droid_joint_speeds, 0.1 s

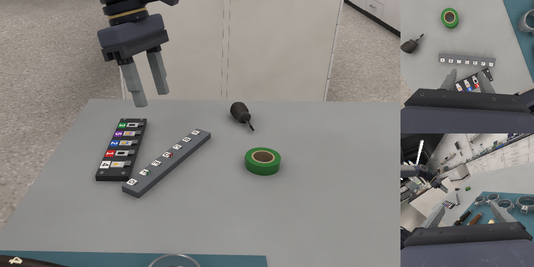R joints -4 0 -1 135 91 46 65, 385 -39 190, 47 86 -19, 79 -50 -36, 110. L joints -25 14 -66 90 13 64 116, 424 448 124, 27 -9 -96, -33 -94 0, 50. Torso joints 448. Camera 633 -112 383, -19 85 -49, 98 22 0

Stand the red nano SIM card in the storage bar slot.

done
